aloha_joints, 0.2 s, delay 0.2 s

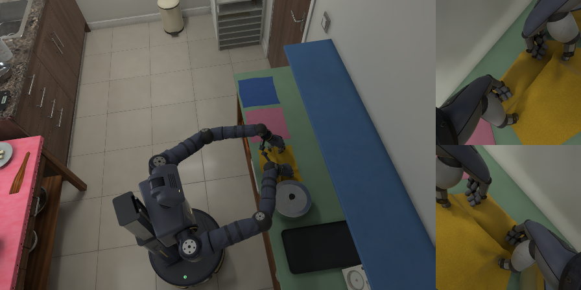R joints 98 10 -110 68 68 -59 71, 690 -14 795, 1 0 -100, 100 -4 1, 40, tips 15 16 125, 21 72 126, 4 69 125, -12 68 121, -28 74 110. L joints 75 22 -62 55 70 -62 -7, 733 133 795, 1 0 -100, -83 56 0, 37, tips 14 -16 125, 21 -67 125, 4 -67 125, -13 -67 122, -28 -75 110. Torso joints 518. Base. Camera 130 -546 2378, 17 48 -86, 90 -42 -6
[1.308, 0.376, -1.080, 0.954, 1.215, -1.089, -0.128, 0.38, 0.014, -0.016, 0.125, 0.021, -0.067, 0.125, 0.004, -0.067, 0.125, -0.013, -0.067, 0.122, -0.028, -0.075, 0.110, 1.707, 0.170, -1.912, 1.183, 1.190, -1.038, 1.247, 0.41, 0.015, 0.016, 0.125, 0.021, 0.072, 0.126, 0.004, 0.069, 0.125, -0.012, 0.068, 0.121, -0.028, 0.074, 0.110, 0.518, 0.000, 0.000, 0.000]

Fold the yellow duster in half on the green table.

[1.300, 0.372, -1.081, 0.945, 1.214, -1.078, -0.134, 0.27, 0.015, -0.019, 0.124, 0.021, -0.059, 0.126, 0.004, -0.059, 0.125, -0.013, -0.057, 0.122, -0.028, -0.069, 0.110, 1.698, 0.166, -1.915, 1.172, 1.188, -1.032, 1.243, 0.34, 0.015, 0.018, 0.125, 0.021, 0.069, 0.125, 0.004, 0.061, 0.125, -0.012, 0.059, 0.122, -0.028, 0.067, 0.110, 0.518, 0.000, 0.000, 0.000]
